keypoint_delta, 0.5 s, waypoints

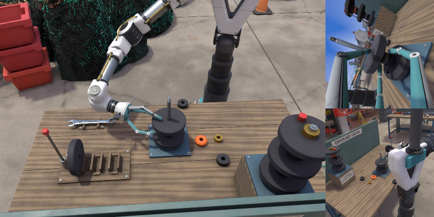R -27 841 700, 94 16 -32, -12 98 12, 59, tips 0 -37 200, 31 18 200, -30 18 200. Base. Camera 971, -1 73 68, 100 1 0

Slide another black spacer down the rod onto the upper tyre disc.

R499495500499505501500496499t500501500i500500500m500500500 B500500500
